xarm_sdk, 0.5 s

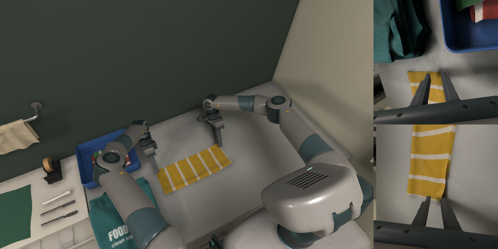R 617 -175 33, -45 0 -89, 89 0 -45, 30. L 621 203 33, -46 -1 -89, 89 0 -46, 30. Base. Camera 47 241 1119, 56 -23 -79, -42 -91 -4
right.set_servo_cartesian([617.2, -175.2, 33.4, -153.1, -0.3, 90.0])
right.set_gripper_position(199)
left.set_servo_cartesian([621.4, 202.7, 32.8, -152.9, 0.3, 90.2])
left.set_gripper_position(197)
base.move(0.0, 0.0, 0.0)

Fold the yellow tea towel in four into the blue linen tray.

right.set_servo_cartesian([633.4, -175.3, 50.0, -154.6, -0.3, 90.0])
right.set_gripper_position(228)
left.set_servo_cartesian([638.3, 201.7, 49.4, -154.5, 0.4, 90.2])
left.set_gripper_position(227)
